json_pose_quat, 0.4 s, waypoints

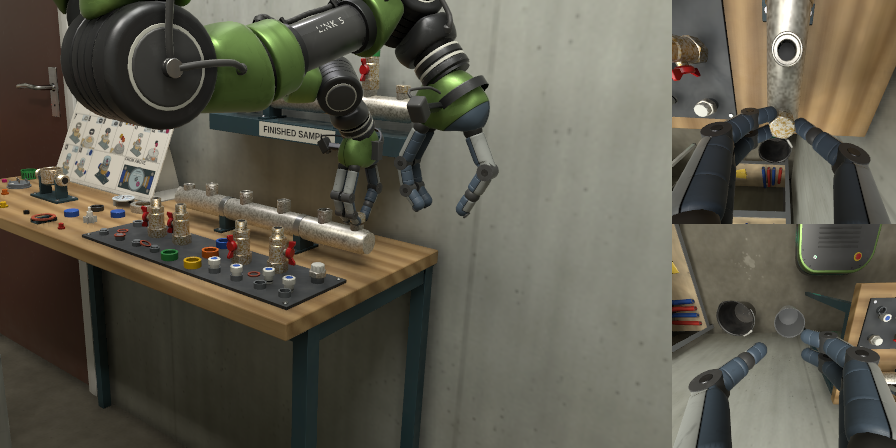R 378 -335 195, 0 0 -100, -8 100 0, 37, tips 0 -28 146, 12 27 147, -12 27 147. L 582 -67 87, 0 0 -100, 100 -2 0, 18, tips 0 19 145, 12 -16 146, -12 -17 146. Base. Camera -298 -688 375, 77 58 -28, 61 -79 3
{"right": {"position": [0.378, -0.335, 0.195], "rotation": [0.002, 0.042, -0.999, -0.002], "gripper": 0.037, "thumb": [0.000, -0.028, 0.146], "index": [0.012, 0.027, 0.147], "middle": [-0.012, 0.027, 0.147]}, "left": {"position": [0.582, -0.067, 0.087], "rotation": [0.002, 0.715, 0.699, -0.001], "gripper": 0.018, "thumb": [0.000, 0.019, 0.145], "index": [0.012, -0.016, 0.146], "middle": [-0.012, -0.017, 0.146]}, "base": [0.000, 0.000, 0.000]}

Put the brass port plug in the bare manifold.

{"right": {"rotation": [0.003, 0.042, -0.999, -0.002], "index": [0.012, 0.026, 0.147], "middle": [-0.012, 0.026, 0.147]}, "left": {"position": [0.582, -0.066, 0.087], "rotation": [0.002, 0.715, 0.699, 0.000], "gripper": 0.031, "thumb": [0.000, 0.026, 0.145], "index": [0.012, -0.024, 0.146], "middle": [-0.012, -0.025, 0.147]}}
